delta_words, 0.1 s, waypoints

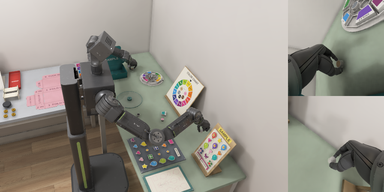R 431 1200 1130, 0 100 0, 96 1 26, 9, tips 13 23 104, 13 52 105, 5 38 53, -8 36 47, -19 35 43. L -44 1250 1900, -16 95 27, -86 0 -51, 15, tips 12 -21 104, 12 -59 105, 6 -37 62, -9 -34 55, -18 -33 50. Base. Camera 1265, 3 64 77, 100 -5 0

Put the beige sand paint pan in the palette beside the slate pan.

R near 1 tipaway 0 close 9t501511497i502489497m500500500r500500500l500499501 L down 2 tipaway 0 close 6t500496500i500505500m500500500r500500500l500500500 B500500500
